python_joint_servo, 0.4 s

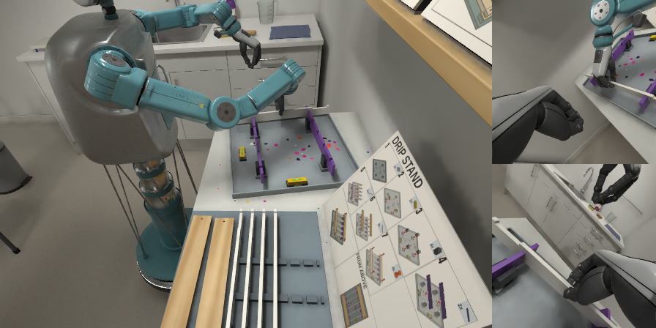R joints 61 4 -39 57 65 -81 -54, 555 -17 83, -2 0 -100, 9 100 0, 3, tips 15 38 125, 22 56 124, 3 56 126. L joints 82 50 -72 120 58 -77 51, 483 159 212, 0 0 -100, -95 32 0, 0, tips 14 -42 123, 21 -50 125, 4 -49 124. Torso joints 355. Base. Camera 282 -989 675, 9 76 -65, 98 -19 -8
right.servo_j([1.063, 0.077, -0.681, 0.989, 1.138, -1.409, -0.943])
right.gripper.move(0.003)
right.move_thumb(0.015, 0.038, 0.125)
right.move_index(0.022, 0.056, 0.124)
right.move_middle(0.003, 0.056, 0.126)
left.servo_j([1.437, 0.865, -1.262, 2.102, 1.016, -1.346, 0.897])
left.gripper.move(0.000)
left.move_thumb(0.014, -0.042, 0.123)
left.move_index(0.021, -0.050, 0.125)
left.move_middle(0.004, -0.049, 0.124)
torso.move(0.355)
base.move(0.000, 0.000, 0.000)

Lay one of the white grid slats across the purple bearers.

right.servo_j([1.066, 0.079, -0.679, 1.000, 1.139, -1.417, -0.934])
right.gripper.move(0.005)
right.move_thumb(0.015, 0.037, 0.125)
right.move_index(0.022, 0.057, 0.125)
right.move_middle(0.003, 0.057, 0.126)
left.move_thumb(0.016, -0.053, 0.119)
left.move_index(0.020, -0.042, 0.122)
left.move_middle(0.004, -0.046, 0.123)
